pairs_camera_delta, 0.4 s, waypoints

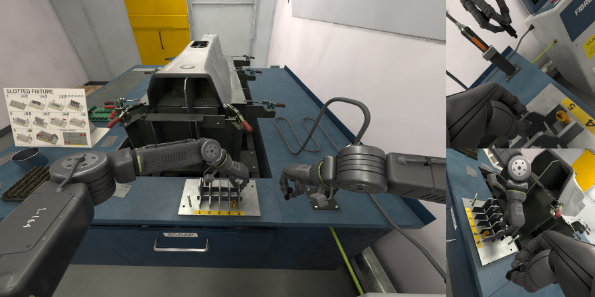R 180 121 469, -1 76 65, -50 -56 66, 5, tips 10 29 104, 19 42 103, 1 50 105, -8 36 47, -18 35 43. L 59 139 616, 7 74 66, -100 3 7, 0, tips 13 -32 104, 19 -45 106, 5 -45 105, -8 -36 47, -18 -35 43. Base. Head 0 40. Camera 1333, 0 -76 -65

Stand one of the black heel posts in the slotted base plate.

R: position x=+0 y=+0 z=+0 rotation rx=+0.0 ry=+0.0 rz=+0.0 grip=-5 thumb thumb_x=-3 thumb_y=+14 thumb_z=-6 index index_x=+0 index_y=-1 index_z=-1 middle middle_x=+3 middle_y=-14 middle_z=-7 ring ring_x=+0 ring_y=-1 ring_z=-1 little little_x=+1 little_y=-1 little_z=+0 | L: position x=+0 y=+0 z=+0 grip=+3 thumb thumb_x=+0 thumb_y=+1 thumb_z=+0 index index_x=+0 index_y=-2 index_z=+0 middle middle_x=+0 middle_y=-1 middle_z=+0 ring ring_x=+0 ring_y=+0 ring_z=+0 little little_x=+0 little_y=+0 little_z=+0 | base forward=+0 left=+0 turn_left=+0.0 | head pan=+0.1 tilt=+0.0
